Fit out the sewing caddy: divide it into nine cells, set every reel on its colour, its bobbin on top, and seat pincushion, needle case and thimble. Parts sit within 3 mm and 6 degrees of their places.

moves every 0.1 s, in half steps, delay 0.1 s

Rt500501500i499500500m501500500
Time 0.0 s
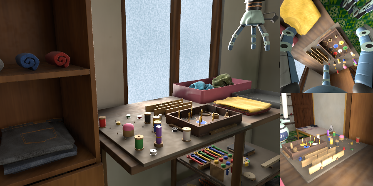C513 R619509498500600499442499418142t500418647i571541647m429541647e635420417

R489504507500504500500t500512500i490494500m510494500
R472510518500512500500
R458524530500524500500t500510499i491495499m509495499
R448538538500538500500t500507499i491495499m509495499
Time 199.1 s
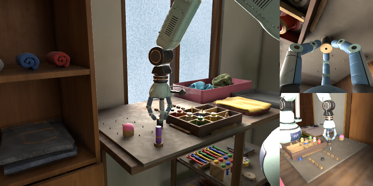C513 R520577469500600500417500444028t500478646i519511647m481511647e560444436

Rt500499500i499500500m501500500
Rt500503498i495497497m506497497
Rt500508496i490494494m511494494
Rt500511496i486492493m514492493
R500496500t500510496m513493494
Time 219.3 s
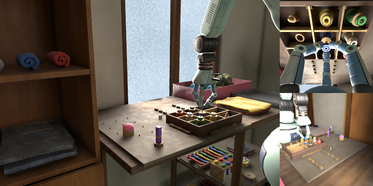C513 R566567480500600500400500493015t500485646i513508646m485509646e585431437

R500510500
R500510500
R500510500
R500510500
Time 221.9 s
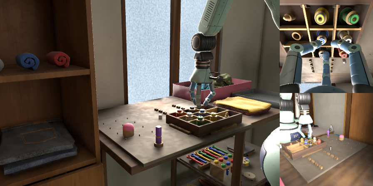C513 R561564478500600500400500493028t500478646i519511646m481511646e584430434

R379494460500494500500
R380504458499494502500
R381506457499494502500
R380508458499494502500
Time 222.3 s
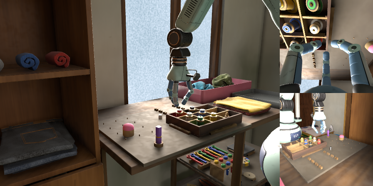C513 R535561469500600500401501489028t500478646i519511646m481511646e575432430

R378508457499494502500
R380510458499494502500
R380512458499494502500
R386516460499494502500
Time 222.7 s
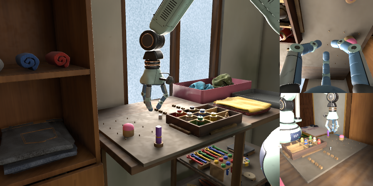C513 R509563460501600500401501484028t500478646i519511646m481511646e561439428

R394524462
R421532472501498503500
R451534484501498503500
R478522493
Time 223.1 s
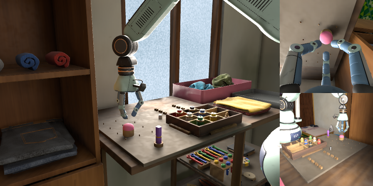C513 R487568452501600501402501481028t500478646i519511646m481511646e548450426

hold
hold
hold
Rt500495500i497499500m503499500
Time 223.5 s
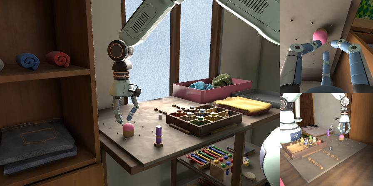C513 R484571451500600501402500481028t500478646i519511646m481511646e546452426

Rt500494501
Rt500493501
Rt500493501i498498500m503499500
Rt500493500i498498500m503499500
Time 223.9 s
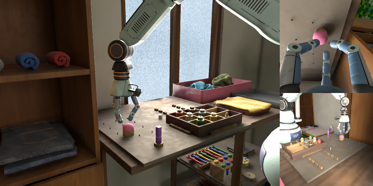C513 R484571451500600501402500481028t500473647i516510646m483510646e546452426

Rt500493500i498498500m503498500
Rt500493500i497499500
Rt500493500i497499500m502498500
Rt500493500i498499500m502499500
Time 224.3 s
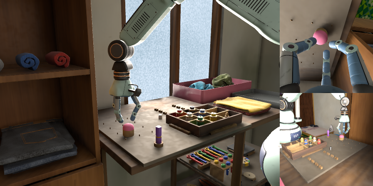C513 R484571451500600501402500481030t500464647i514508646m486508646e546452426

Rt500493500m502499500
Rt500493500
Rt500493500
R500502500t500493499
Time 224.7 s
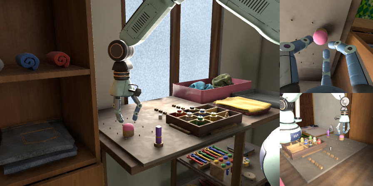C513 R484571451500600501402500481033t500454647i512507646m488507646e546452426

R502510501t500495499
R501520503
R501530503498498499500
R500532500
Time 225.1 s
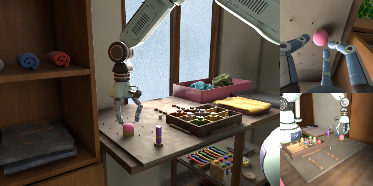C513 R484573451500600501402500481037t500448646i512507646m488507646e545453427

R500526500
R500520500
R500512500
R500506500
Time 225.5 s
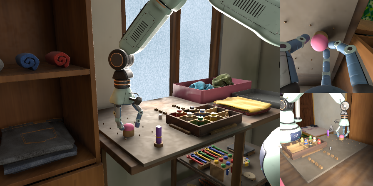C513 R484579452500600500402500480037t500448646i512507646m488507646e543457428

R500504500
hold
hold
hold
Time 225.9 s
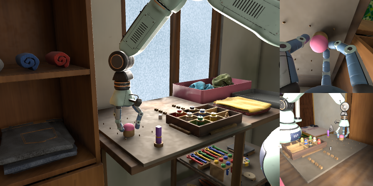C513 R484580452500600500402500480037t500448646i512507646m488507646e542457428

Rt500507500
Rt500505501
Rt500505501
Rt500503501
Rt500504501i499499500
Rt500504501
Rt500505501i498498500m500498501
Ri498497500
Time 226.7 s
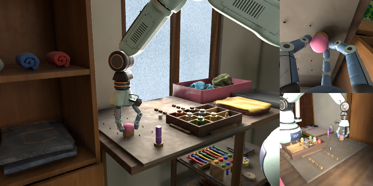C513 R484580452500600500402500480033t500454649i512507647m488507648e542457428

Rt500505500m501497500
Ri499496499m502497499
hold
Ri501498499m500498499
R500496500
R505474503
R517452511500498500500
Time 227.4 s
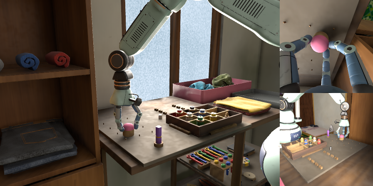C513 R484579452500600500402500480034t500454649i513507647m488507647e543457428

R549440528500494500500
R580444545500492500500
R597456556500490500500
R602470559501488498500
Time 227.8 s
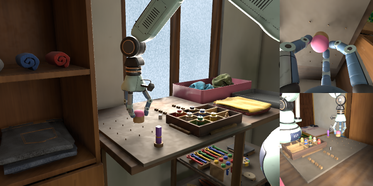C513 R497567459499600500403499476034t500454649i513507647m487507647e552447429

R606478561501488498500
R606482561501486498500
R607482562501484498500
R606484561501486498500
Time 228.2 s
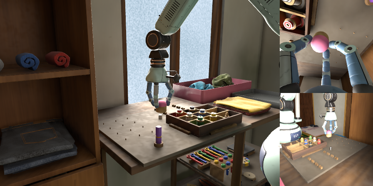C513 R520562472499600500406499466034t500454649i513507647m487507647e566438432

R607484562501486498500
R607482562501484498500
R607482562499486497500
R609486563499486497500
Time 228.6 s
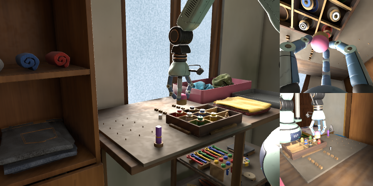C513 R544558485499600500411499455034t500454649i513507647m487507647e577433435

R607496562501488498500
R604510560501488498500
R586542551502490497500
R565570540502492497500
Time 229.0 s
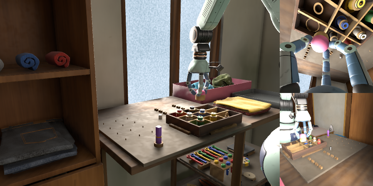C513 R567559498499600500415499447034t500454649i513507647m487507647e586433441

R536574522
R512560507
R500532500
R498512499
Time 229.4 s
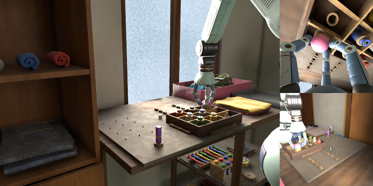C513 R573573503500600500417500445034t500454649i513507647m487507647e586440452

R498502499500500500500
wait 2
R498500499
R496502500
R496504500
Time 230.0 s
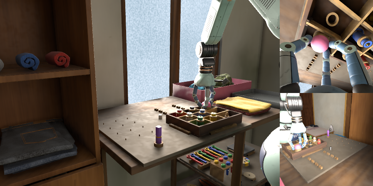C513 R573573502500600500417500445034t500454649i513507647m487507647e586441452

R500506500
R500508500
R500510500
R500512500
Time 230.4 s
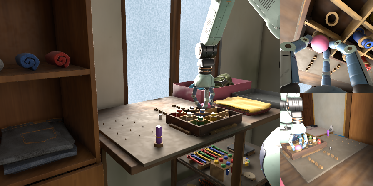C513 R573575502500600500417500445034t500454649i513507647m487507647e585442453

R500512500
R500510500
R500510500
R500508500
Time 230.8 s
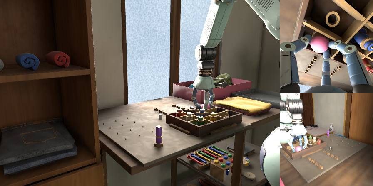C513 R573577503500600500417500445034t500454649i513507647m487506647e585443455

Ri497500499m503501499
R500500500
Ri496501499m504502499
Ri496499499
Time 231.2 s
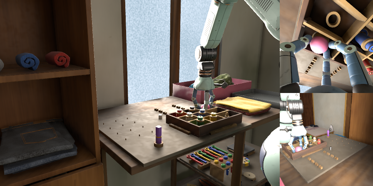C513 R573578503500600500417500445034t500454649i512507647m488508647e585443455

Rm502499499
Ri498496499m500496499
Rt500490500i500495499m499495499
Ri501495499
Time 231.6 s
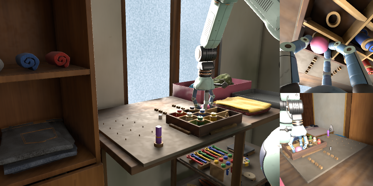C513 R573578503500600500417500445032t500454649i510508647m489508647e585443455

Rt500490500i503496499m499495499
Rt500492499i503501500m499500500
Rt500495499i503504501m500502501
Rt500498499i501505502
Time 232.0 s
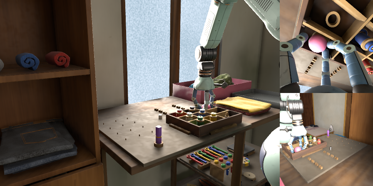C513 R573578503500600500417500445039t500442649i512504646m488504646e585443455

Rt500500499i499502501
hold
Ri498499500
hold
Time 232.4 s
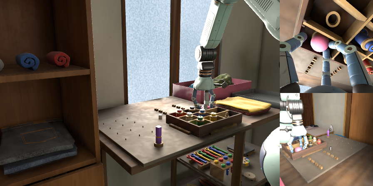C513 R573578503500600500417500445042t500441647i512508647m488507647e585443455

Ri499499499
hold
Ri501499499
Ri502498499
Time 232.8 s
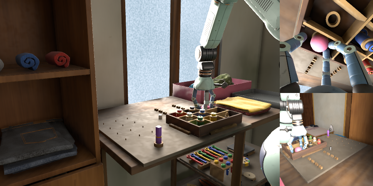C513 R573578503500600500417500445041t500441647i511507647m488507647e585443455

R500498500t500506499i508504500m492505499
R498478496t500514499
R494454491
R473448464500496500500t500512500
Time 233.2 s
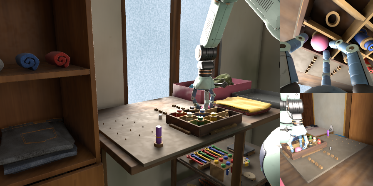C513 R572576503500600500417500445045t500447647i517509646m483509646e585442454

R448454432500494500500t500512500
R433466414500492500500t500512500
R428476408500492500500t500512500
R429484406497490501500t500512500
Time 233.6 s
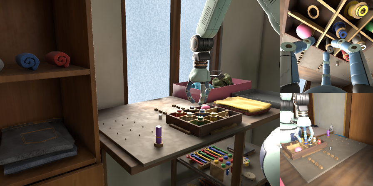C513 R563566490500600501419501441039t500463647i519511647m480511646e583434441

R427486405497488501500t500503500i499500500m501500500
R429488406499488502500t500502499i495497498m506497498
R427488405499490502500t500501500i499500500m500500501
R427488405497490501500t500505499i496498498m503498499
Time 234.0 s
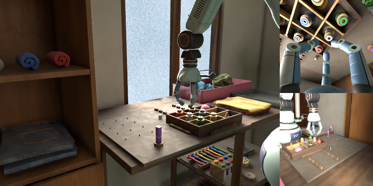C513 R547563469500600501424501435031t500471646i518510646m481511646e580429429

R425488404497488501500t500508498i494496497m505497497
R427490405499488502500t500499500i502501500m499501500
R429490406499490502500t500501500i500500501m501499500
R430496407497492501500t500500502i506504503m495503503
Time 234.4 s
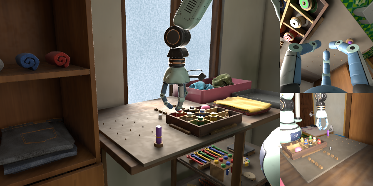C513 R531560449500600501430501429021t500477645i514508644m485509644e576428420

R432504413497492501500t500501500i500501500m501500500
R447518434t500501501i503502501m497502501
R467526458497498501500
R484520481497498501500
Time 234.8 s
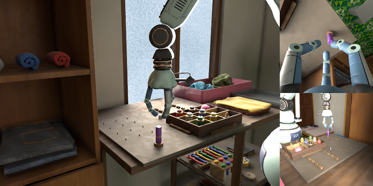C513 R518561431500600501434501425026t500477646i517510646m483510646e569430414

hold
Ri501500500
R500500500
R500502500
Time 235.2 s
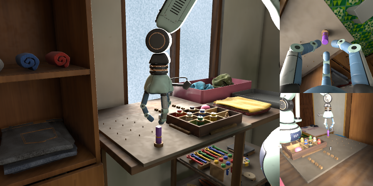C513 R516563428500600500434500425029t500477647i519511647m481512646e566431414

R501514503
R503528507502500501500
R501536506
R501538503
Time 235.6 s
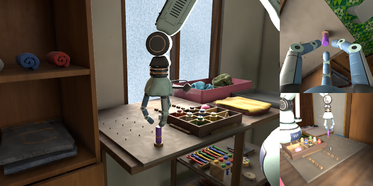C513 R516566429500600500434500425029t500477647i520511647m481512646e564433415

R500528500
R500516500
R500506500
hold
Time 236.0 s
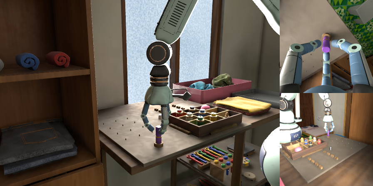C513 R516572429500600501434500425029t500477647i520511647m481512646e560436417

hold
Rt500506500i496498500m504498500
hold
Rt500506500i496498500m504497500
Rt500506500i496497500m504497500
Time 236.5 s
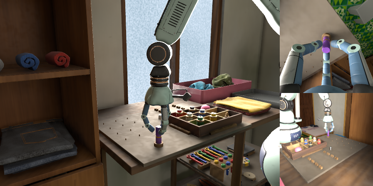C513 R516573429500600501434500425023t500482647i517510647m483510647e560436417

Rt500506500i496497500m504497500
Rt500501500i495497500m502499500
Rt500504497i495497497m505497497
Rt500509495i490494494m510494494
